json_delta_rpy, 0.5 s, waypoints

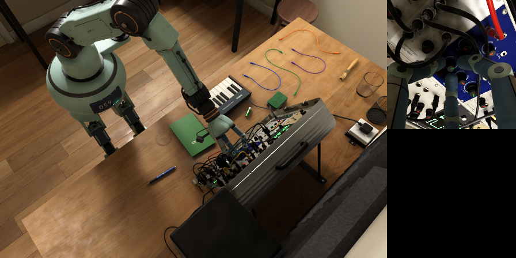R 633 210 152, 86 0 -50, -19 93 -32, 19, tips 0 -18 147, 15 9 147, -15 9 147. Base. Camera 880 -187 1099, -39 31 -87, 66 75 -3

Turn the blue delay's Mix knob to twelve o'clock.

{"arm": {"position": {"x": 0.8, "y": 0.2, "z": -0.8}, "rotation": {"roll": 0.1, "pitch": 0.0, "yaw": 0.0}, "grip": 0.07, "thumb": {"thumb_x": 0.0, "thumb_y": 4.9, "thumb_z": 0.0}, "index": {"index_x": -4.0, "index_y": -3.0, "index_z": 0.0}, "middle": {"middle_x": 4.0, "middle_y": -3.0, "middle_z": 0.0}}}
